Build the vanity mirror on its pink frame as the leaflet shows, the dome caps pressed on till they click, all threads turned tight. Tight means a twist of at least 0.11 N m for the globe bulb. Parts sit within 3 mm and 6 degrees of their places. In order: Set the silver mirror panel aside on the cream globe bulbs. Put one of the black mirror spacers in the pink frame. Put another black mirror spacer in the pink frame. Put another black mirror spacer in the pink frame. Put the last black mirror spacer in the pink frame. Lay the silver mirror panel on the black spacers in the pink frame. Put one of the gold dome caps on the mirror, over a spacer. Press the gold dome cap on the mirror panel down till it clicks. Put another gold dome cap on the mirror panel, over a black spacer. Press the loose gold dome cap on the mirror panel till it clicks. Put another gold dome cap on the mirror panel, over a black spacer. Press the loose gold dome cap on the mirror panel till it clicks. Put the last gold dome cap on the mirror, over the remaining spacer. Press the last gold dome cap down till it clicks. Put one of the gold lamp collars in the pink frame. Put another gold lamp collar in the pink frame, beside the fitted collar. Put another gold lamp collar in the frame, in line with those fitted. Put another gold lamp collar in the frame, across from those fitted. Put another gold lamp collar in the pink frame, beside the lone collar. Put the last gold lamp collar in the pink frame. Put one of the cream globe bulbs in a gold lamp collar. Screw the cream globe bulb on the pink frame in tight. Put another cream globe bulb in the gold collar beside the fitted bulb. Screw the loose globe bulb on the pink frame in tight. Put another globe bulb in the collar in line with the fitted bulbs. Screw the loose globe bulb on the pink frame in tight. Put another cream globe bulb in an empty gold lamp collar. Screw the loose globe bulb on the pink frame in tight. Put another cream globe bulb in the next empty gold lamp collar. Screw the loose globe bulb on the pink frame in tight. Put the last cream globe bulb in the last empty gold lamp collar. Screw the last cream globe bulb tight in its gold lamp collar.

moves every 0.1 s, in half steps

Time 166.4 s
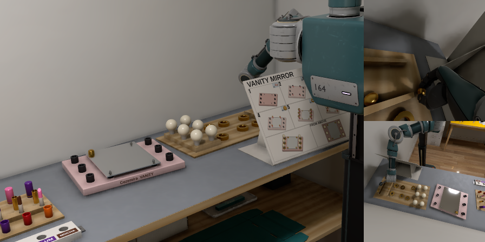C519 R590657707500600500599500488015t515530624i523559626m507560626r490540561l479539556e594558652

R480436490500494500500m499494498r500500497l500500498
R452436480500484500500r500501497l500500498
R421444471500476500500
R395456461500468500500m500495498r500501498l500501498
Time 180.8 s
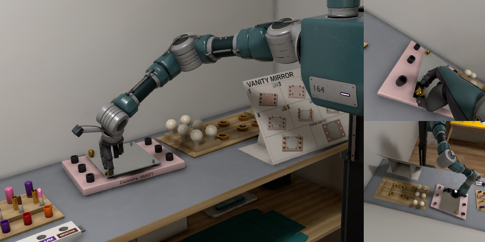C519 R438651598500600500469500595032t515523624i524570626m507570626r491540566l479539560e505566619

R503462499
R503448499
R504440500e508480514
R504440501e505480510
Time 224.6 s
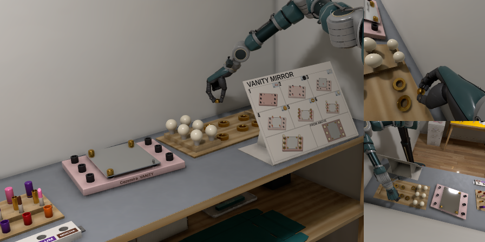C519 R530637718500600499406500533014t516529625i524558626m506558625r490541559l478541553e619543689

R438498390500434500500
R437498387500436500500
R435498387500440500500
R437498387500444500500
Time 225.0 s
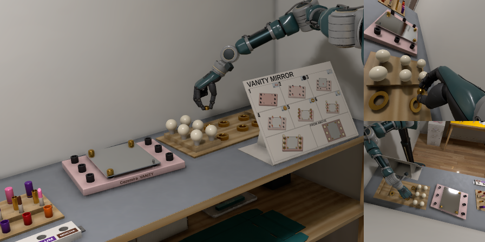C519 R519636699500600500400500494014t516529625i524558626m506558625r490541559l478541553e616554690

R437498387500448500500
R438500386500452500500
R438500386500456500500
R438500386500460500500
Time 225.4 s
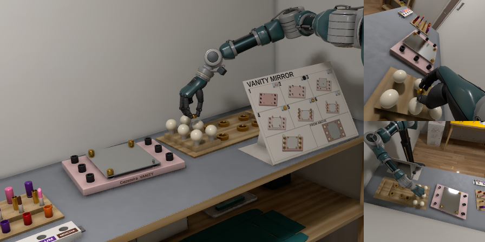C519 R506637676500600500409500459014t516529625i524558626m506558625r490541559l478541553e602559687

R438500386500464500500
R438500386502466501500
R438502386502472501500
R438502386500476500500
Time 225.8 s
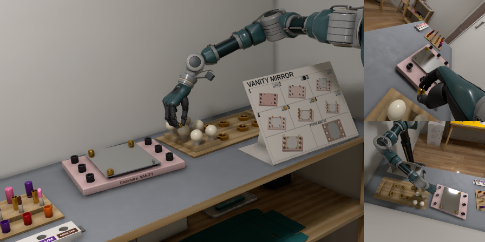C519 R493637653501600501422501437014t516529625i524558626m506558625r490541559l478541553e583558680

R438504386500480500500
R437506387499484502500
R444512392499488502500
R451516401500492500500
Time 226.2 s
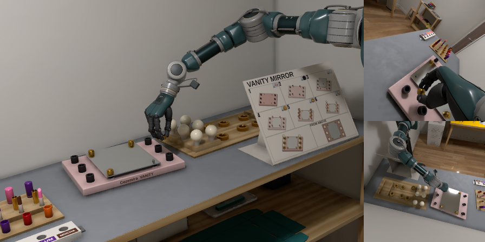C519 R478640628501600500432501427014t516529625i524558626m506558625r490541559l478541553e564555666

R461522420500496500500e441516434
R471526440
R486532467
R497528486
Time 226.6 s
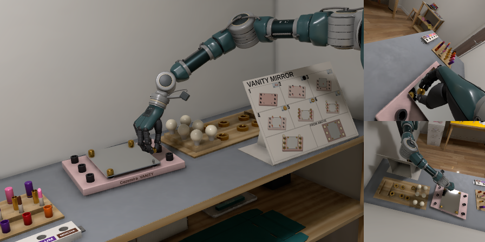C519 R471645615501600500433501426014t516529625i524558626m506558625r490541559l478541553e555558656

R503518499
hold
hold
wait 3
R506496502
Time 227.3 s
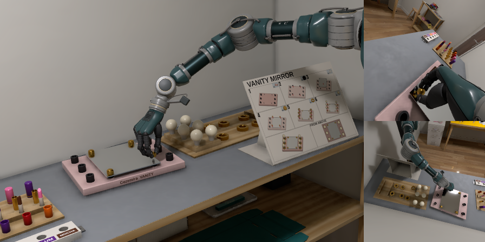C519 R471648615501600500433501426014t516529625i524558626m506558625r490541559l478541553e554559655

R508494503
hold
R504496499
hold
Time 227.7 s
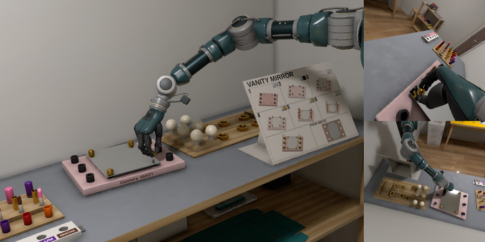C519 R472648616501600500433501426014t516529625i524558626m506558625r490541559l478541553e555559655

hold
R503506497
R501516496
R501520496
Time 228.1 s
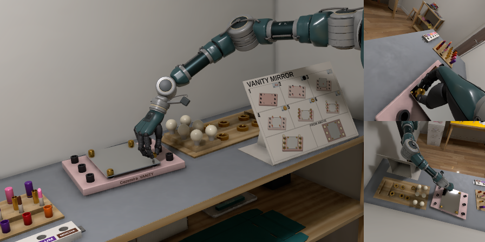C519 R472649616501600500433501426014t516529625i524558626m506558625r490541559l478541553e554560654

R500520500
R503514499
R504508499
hold
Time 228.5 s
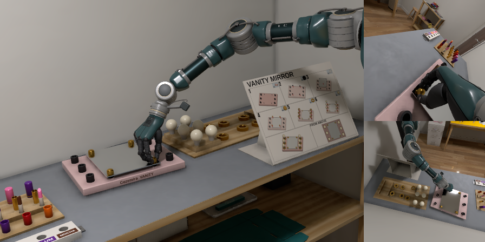C519 R471653615501600500433501426014t516529625i524558626m506558625r490541559l478541553e553562653

hold
hold
hold
Rt500505499i500498499m500498499
Rt500499500i500499500m500499500
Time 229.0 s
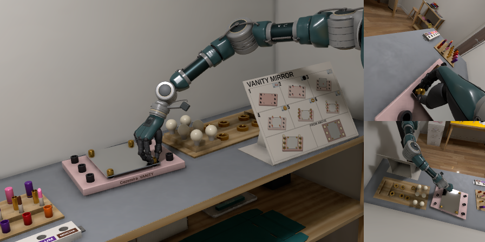C519 R471653615501600500433501426014t516529625i524558626m506558625r490541559l478541553e553562653

Ri500501500m500501500
Rt500499500i500502500m500502500
Rt500498500i500503500m500503500
Rt500497500i500503500m500503500
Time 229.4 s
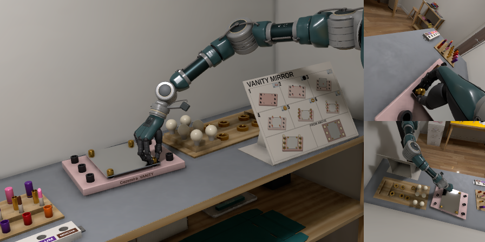C519 R471653616501600500433501426019t516526626i524561626m506560625r490541559l478541553e553562653

Rt500494499i500510500m500508500r500500502l500500502
Rt500498499i500510500r500500504
Rt500501499i499509499
Ri499505499r500500503l500500502
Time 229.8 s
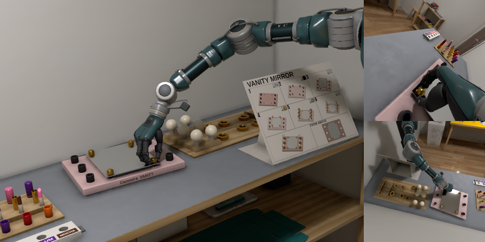C519 R471653616501600500433501426030t516524625i524571625m506567625r490541562l478541555e553562653

Rt499502500i499500500r500500502
R503496499i500497501r500500502l500500502
R504490499r500500502
R506480500
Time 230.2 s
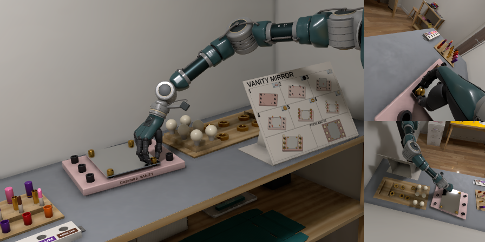C519 R471653616501600500433501426028t515525625i523569626m506568625r490541564l478541557e553562653

R507474498i500499500l500499501
R501476496r500499501
R500482494
Rl501500501
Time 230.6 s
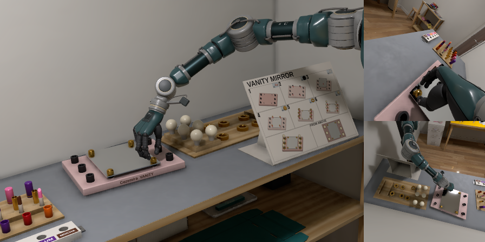C519 R471649615501600500433501426028t515525625i523568626m506568625r490540566l478540558e554560654

Rl501500501
hold
Rl500499501
Rt500504500i500496500m500497500
Rt500506500i500494500m500495500
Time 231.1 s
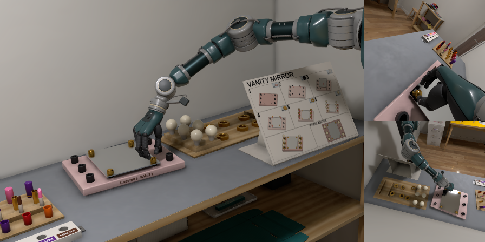C519 R471648615501600500433501426024t515527625i523566626m506566625r490540566l478539560e554560654

Rt500506500i500494500m500495500
Rt500505500i500494500m500495500
Rt500505500i500494500m500495500
Rt500505500i500493500m500495500
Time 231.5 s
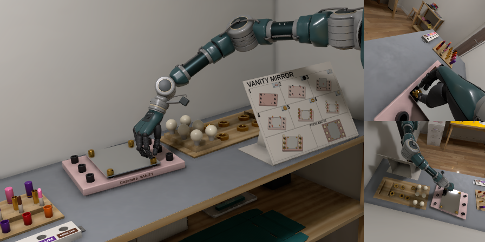C519 R471649615501600500433501426010t515534625i524559626m506560625r490540566l478539560e554560654

Rt500505500i500493500m500495500
Rt500505500i500493500m500495500
Rt500505500i500495499m500495500
Rt500506500m500495500
